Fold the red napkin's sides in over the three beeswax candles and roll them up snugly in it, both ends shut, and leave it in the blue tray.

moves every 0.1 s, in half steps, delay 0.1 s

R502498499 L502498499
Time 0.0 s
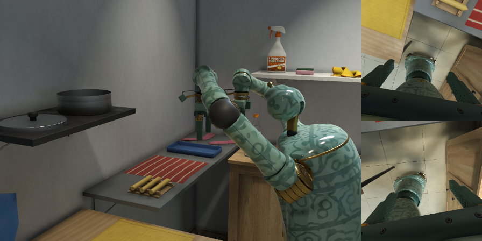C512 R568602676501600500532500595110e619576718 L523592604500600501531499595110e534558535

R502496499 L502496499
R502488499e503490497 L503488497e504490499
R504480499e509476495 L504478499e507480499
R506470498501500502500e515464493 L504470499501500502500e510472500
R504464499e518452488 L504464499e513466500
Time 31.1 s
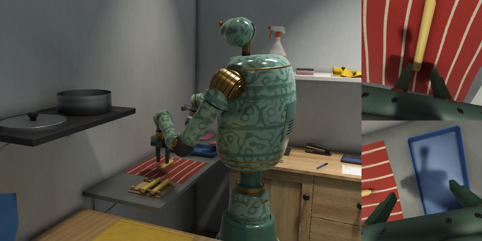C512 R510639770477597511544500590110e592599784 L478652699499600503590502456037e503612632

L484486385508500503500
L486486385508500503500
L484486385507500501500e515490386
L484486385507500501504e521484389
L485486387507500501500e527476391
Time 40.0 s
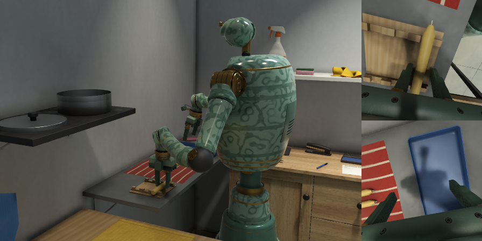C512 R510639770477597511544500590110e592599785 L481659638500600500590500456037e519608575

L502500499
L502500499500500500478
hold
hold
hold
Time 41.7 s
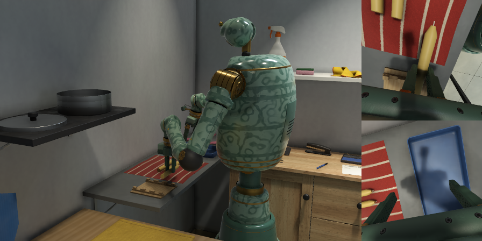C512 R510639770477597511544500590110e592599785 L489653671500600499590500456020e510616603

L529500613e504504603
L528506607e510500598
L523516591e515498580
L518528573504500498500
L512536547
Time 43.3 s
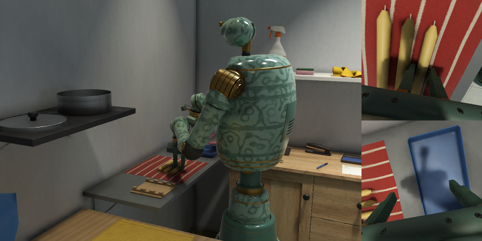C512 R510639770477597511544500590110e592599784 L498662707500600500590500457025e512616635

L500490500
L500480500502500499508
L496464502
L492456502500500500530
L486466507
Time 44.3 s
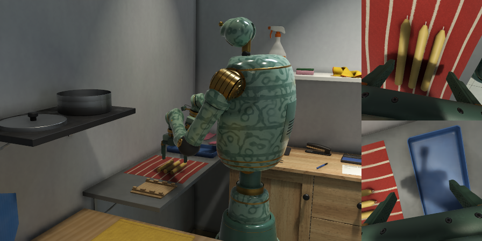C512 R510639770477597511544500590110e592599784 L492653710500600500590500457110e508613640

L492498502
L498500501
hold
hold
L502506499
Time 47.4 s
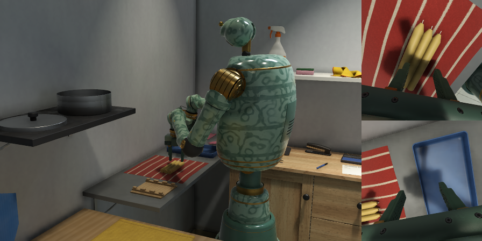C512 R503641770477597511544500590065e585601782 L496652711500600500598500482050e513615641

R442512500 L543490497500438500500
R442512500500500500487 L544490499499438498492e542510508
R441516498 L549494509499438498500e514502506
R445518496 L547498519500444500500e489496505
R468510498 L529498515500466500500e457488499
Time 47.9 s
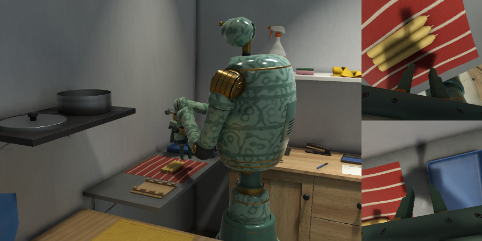C512 R486646770477597511544500590032e570602775 L508650711500600500592500540031e524618643

R491502500 L512500505e430478490
L503500501e420470488
L500500500501500497500e420464490
L500498500e423460493
R495502498501500502497 L507500505501498497500e431456505
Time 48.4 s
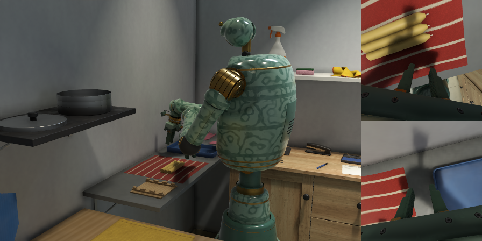C512 R482647769477597511543500590032e566601774 L512650713499600500584501554031e508612642

R474512493 L531510532501476497500e472466534
R454524487500500500500 L555518562501450497500
R444530485 L567522578499442498500
R446532486 L569524577500444500500
R456524488 L555516562502456499500
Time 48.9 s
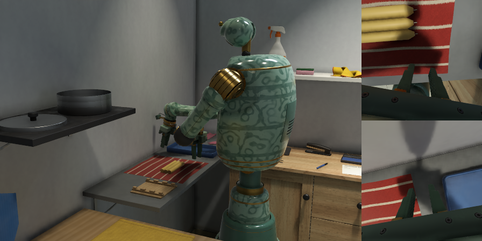C512 R472653767477597511544500590029e556600766 L524654726500600499560501580031e510605657

R471514490 L538510541502470499500e530490539
R486506494 L517504521502484499500e510490520
L504500507e500496504
hold
L502500499
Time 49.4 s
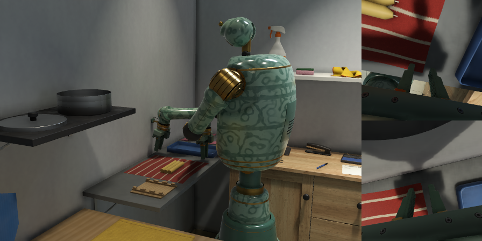C512 R466656765477597511544500590029e552599764 L531657734500600499543500590031e514603663

R500500500
hold
R501502497 L502504499
R502510495 L504510498e496498500
R502520490 L508518498501500502500e492494502
R501528488 L510528497e496496502
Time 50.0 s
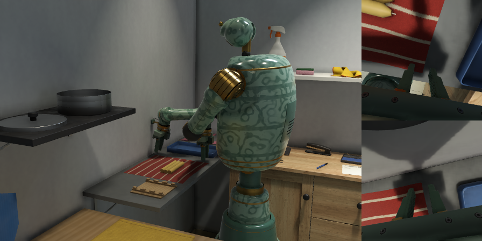C512 R466658764477597511544500590029e552599763 L531658734500600500544500590031e514603663

R501528488 L508528498
R503524492 L506524499502500499500
R501516497 L504518500
R502514499 L502514499e496498502
L502516499e494496501
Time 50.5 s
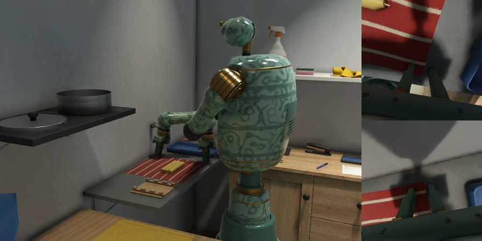C512 R466663762476596511544500590028e551600761 L533663734499600500544500590031e514603663

hold
R502514499
hold
hold
R502512499501500497487 L502512499502500499484
R502510499501500497472 L500510500502500499469
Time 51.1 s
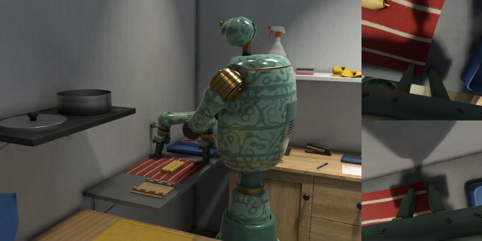C512 R466663762476596511544501590026e552601761 L533663734499600500544501590031e513602664

L500508500
R503508505
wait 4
R502506504 L502506499
R502504504
R503500501 L498502496
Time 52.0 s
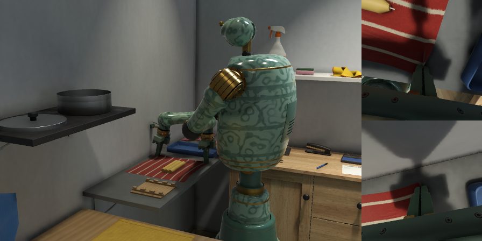C512 R466663762476597511543500590002e551601761 L533663734499600501544500590002e513602663

R501496497 L497496495
R496486493 L496486491
R494478487 L496480487
R495480489 L497482488
R496486493 L496486493
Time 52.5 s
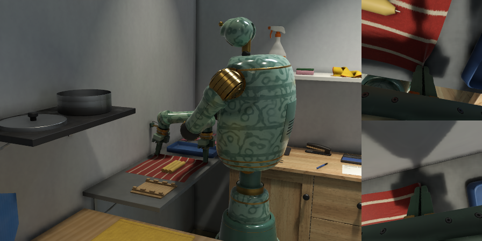C512 R466660760477597511544500590002e551600761 L532661732499600501544500590002e511602662

hold
hold
hold
R496490491 L497488488
R491480482 L490476476499498498500
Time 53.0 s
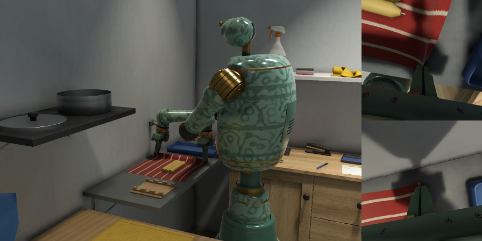C512 R465659760477597511544500590002e550600760 L531659731499600500544500590002e510602661

R484472468 L481466456
R479470452498500501500 L474464442
R475484445 L467480434
R475502445 L465502433
R481520452 L469526442
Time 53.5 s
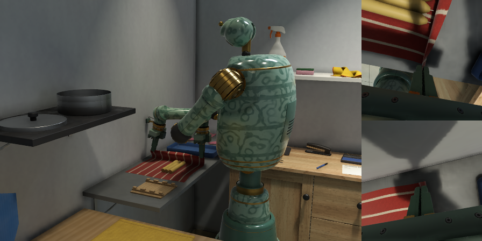C512 R460653748477597511543501590002e544598753 L524652717500600501543500590002e498603646

R486534462 L475542454
R492532475 L483538470
R496522487 L492528484
R498512496 L496514493
R502504499
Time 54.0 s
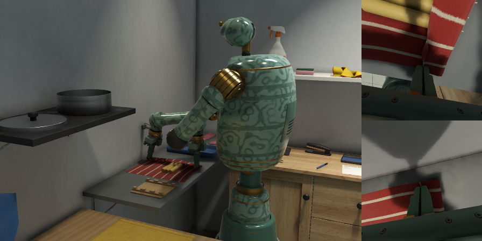C512 R457660741477597511544500590002e541598747 L519660708500600500543500590002e497606638

L502500499
hold
hold
hold
R497498495503500501515 L496498497500502500515
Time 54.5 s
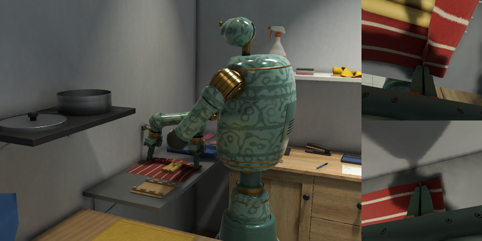C512 R457660740477597511543501590002e541598747 L519661707500600500543500590002e497606638

R495498489503500501517 L495496494500502500517
R494498487 L495496489
R495496489 L495496489
R494492487 L494494487
R493486486500500500504 L492486484501500502504
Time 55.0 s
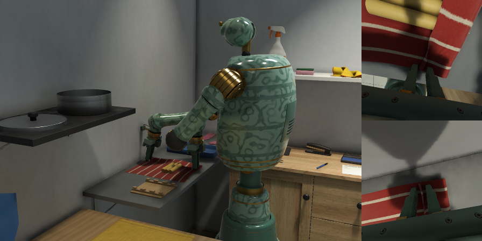C512 R456660738476596512543500590019e540597745 L518660706500600500544500590019e496606636

R496468482 L486470476
R505454482499500498500 L473456469501500502500
R532456498498500496500e521514525 L450456462504500507500
R561462515497500495505e544528543 L424464455503500512505
R581470525496500493500 L406470448505500515500
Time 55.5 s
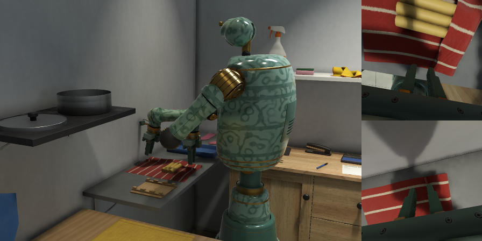C512 R458651735478597511543500590023e541598747 L511652698497600502544499590023e489602628

R584478526496500491500 L403478447506500517500
R555488517e533506544 L439488466
Re503478547 L479496488502500504500
Re489464546
R501502502e485460543
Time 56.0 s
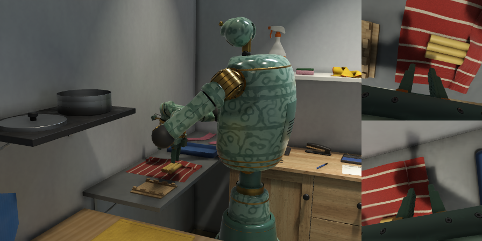C512 R473646740482598509543500590028e551602759 L492647688487599507544500590028e484596613

Re485458538
R524498495498500496503e501470538 L478498495501500502503
R564494484496500491500 L435496490504500507500
R591494464493500490500 L403496494503500512500
R601496442492500488500 L397500508503500510500
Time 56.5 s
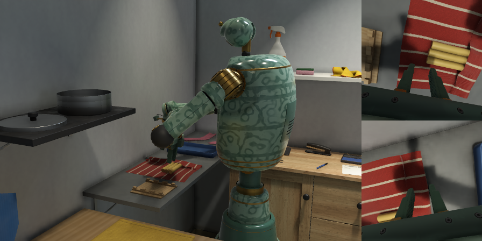C512 R479646738485599508543499590031e551594770 L486647687485599508544500590031e483595611

R602500427493500486500 L399504521504500507500
R600502422495500485500 L399504525504500507500
R588504417493500486500 L402504523504500507500
R564506408495500489500 L413504523504500507500
R530510398496500493500 L427508520
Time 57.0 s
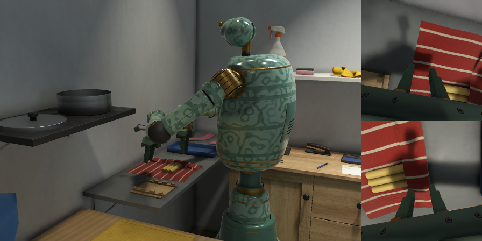C512 R507646717497600501543500590031e556598770 L455648693478597510544500590031e479592615

R496514388 L437510517
R478514382e450518402 L445510516
R470514381 L449510514
R469520382 L453512514
R465526388 L462516514
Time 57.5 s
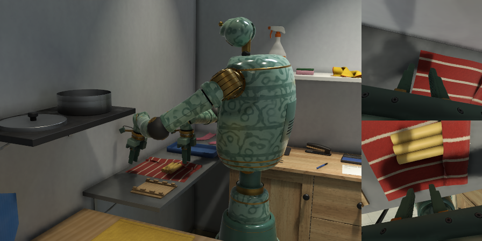C512 R505650686500600501543499590031e544602743 L439651697477597511544500590031e479590624

R468526407 L476520510
R477524435 L489520505
R486518462 L499514503
R493508486
hold
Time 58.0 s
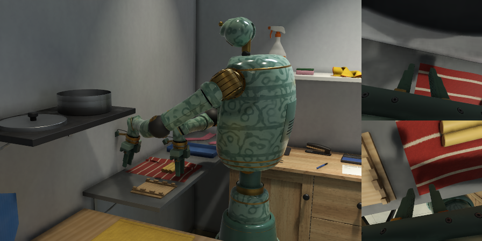C512 R499656667500600501543499590031e540601727 L434655699477597511543500590031e479590628

hold
R504506498 L504506500
R507514496 L509514500
R510522493 L513524500
R510528493 L516530501
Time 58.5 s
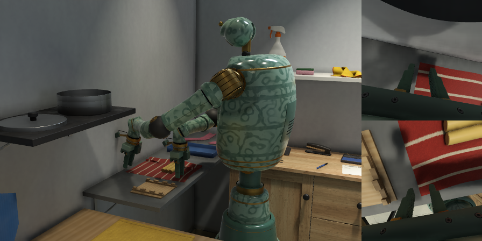C512 R499659667500600500543500590031e541602726 L435658699477597511543500590031e480592628

R506524495498500501500 L512526501
R505520497 L507522501
R504516498 L504516500
R502512499 L502510499
R502514499
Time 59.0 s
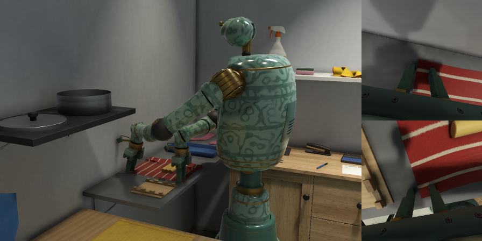C512 R500663666499600500543500590031e543603725 L437663699476596512543500590031e482593629

hold
hold
R503510501497502499484 L501512497498500501484
R503508501497502499469 L501512497498500501469
L499510494497500499500
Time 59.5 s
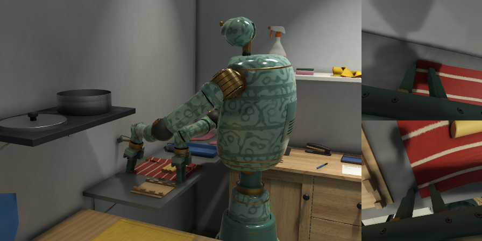C512 R501663666500600500543500590023e542603725 L438663700476596512544499590015e482594629

hold
L497508495
R499506498
L498506496
R500504500 L498504496
R501500502 L499500498
R503496505 L501496502
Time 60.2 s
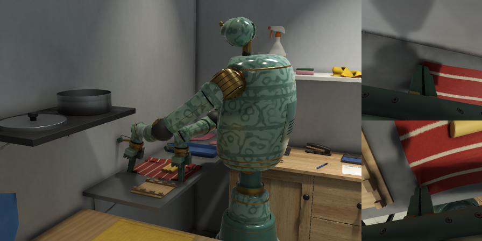C512 R501663666500600500544500590002e543604726 L438663699477597512544500590002e482593629

R506486508 L504486507
R508478512 L505478511
R505482511 L506480508
R503488505 L505486506
R502494504
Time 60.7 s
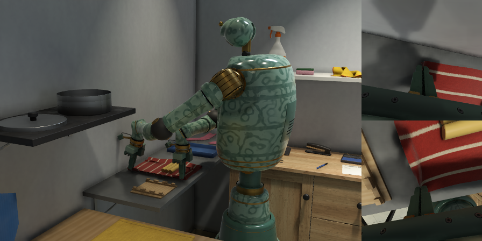C512 R502659668500600499544501590002e543604729 L439659701477597511544500590002e481593629

hold
hold
hold
R506488508 L504490509
R511476519 L509480518
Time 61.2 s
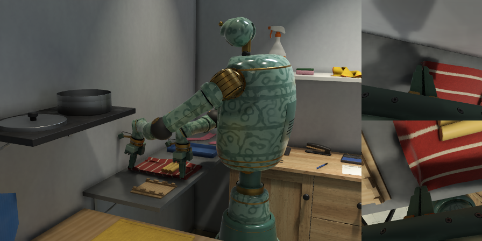C512 R502658669500600500544500590002e543604729 L439658702477597511544500590002e481592630

R519466538 L516472532
R526466554502500499500 L523470547
R531482563 L526484552
R530502566502500499500 L527504551
R526524557 L526522543
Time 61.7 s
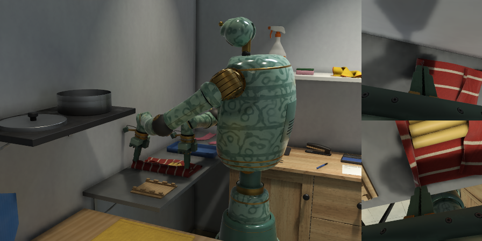C512 R508652682499600500544500590002e545604743 L444653713477597511544500590002e482591637

R519540544 L521534534
R514538529e533518517 L515532522
R508526516e523514506 L508522512
R504514507 L504512503
R501504502
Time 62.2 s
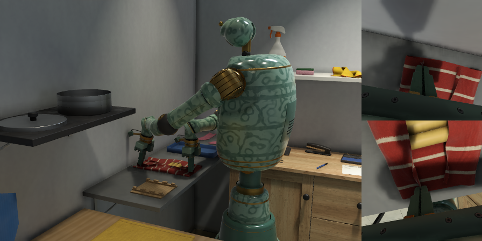C512 R512660691500600500544500590002e553607751 L448660720477597511544500590002e487592646

hold
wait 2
R504498505500500500515 L503498505500500500515
R507498510499498498517 L505496511502498499517
R506498513 L506496513
R505496511 L505496511500500500500
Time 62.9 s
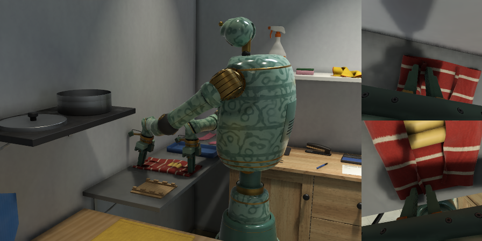C512 R513660692500600500543500590019e554607752 L449660721477597512543500590019e487592647

R505492511 L506492513
R507486514500500500504 L509486513500502500504
R511472522500498500500 L513470514500504500500
R513458527500492500500 L517454507497508499500
R516462532500474500500 L526454481492524497500
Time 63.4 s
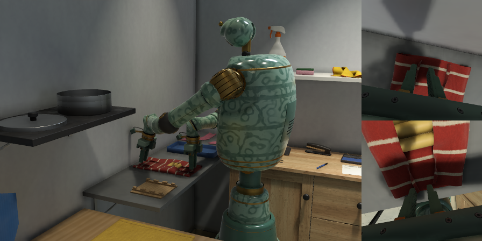C512 R514657696500600500542500591023e555606757 L451656724477597512545500589023e488591650

R520476537502458499504 L537462448489540496504e470502434
R521488539501446497500 L543472425488552493500
R520496541501440497500 L546478413485560492500
R520498546500440500500e533496535 L552482410483562493500
R521500543500438500503e534496532 L555484413483562493503
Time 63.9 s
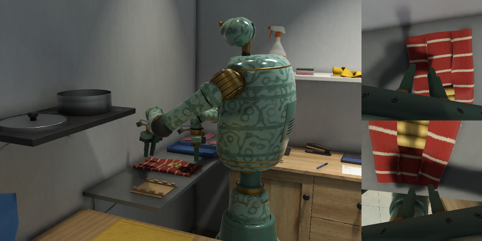C512 R519651707500600500503500600027e559602768 L461647710485598510576505565027e481591632

R518502531501438497500e525494523 L563490424485560492500
R512502521501438497500e516496514 L572498438488560493500
R507504510502436499500 L581506451490560494500
R504506503500436500500 L587512459493558495500
R502506499499438498500 L591514464493556495500
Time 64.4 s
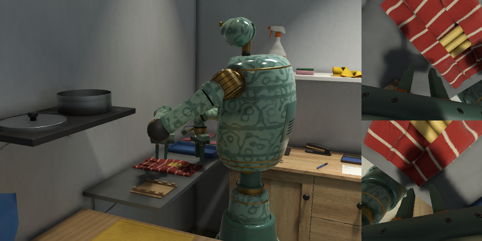C512 R523651714500600500440500580030e566601774 L481645690495600504600505507030e480592614

R504508498501440497500 L592516466493556495500
R502510499500448500500 L591526471495552494500
R502512499500460500500 L585536478496544495500
R502512499500478500500 L568538489496530497500
R500510500 L546532498499516498500e525528506
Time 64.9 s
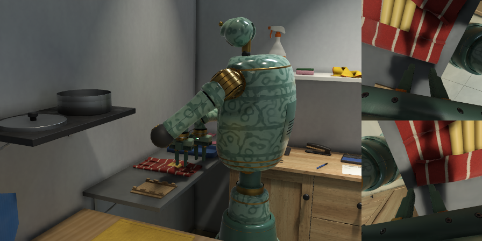C512 R524654714500600500411501546030e566601774 L503651683499600501593501464030e483596612

R500506500 L522518500500506500500
R502502499500500500500 L507504501500502500500
hold
hold
R501506497 L500508500
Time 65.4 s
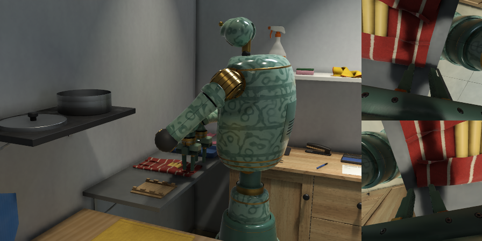C512 R524656714500600500410500543030e566601774 L509656683500600500590500456030e487600613

R503516496 L502516499
R504526494 L504524500
R504530494 L504530503
R503526496e514516487 L503528501
R504520498 L502520499
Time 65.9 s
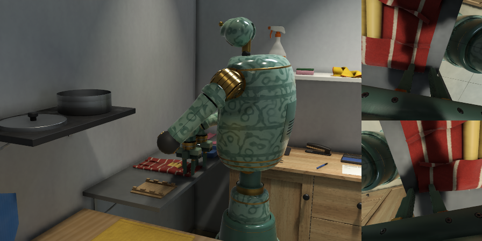C512 R524662713500600500410500543030e568604772 L509662683500600500590500457030e489602613

R501514497 L502514499
R500508500 L500508500
hold
L500506500
R503508501
hold
R500508500501500497485 L500506500499500498485
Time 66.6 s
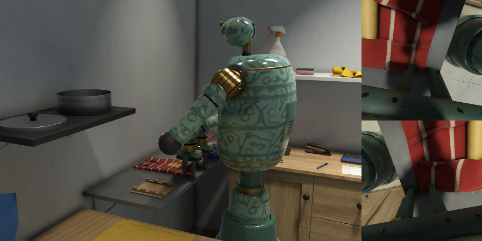C512 R524663713499600500410499543030e570605771 L509664683499600500590501457030e490603613

R500510500 L500508500
R503510501499500498478 L500508500499500498472
L503508496
R504510503
hold
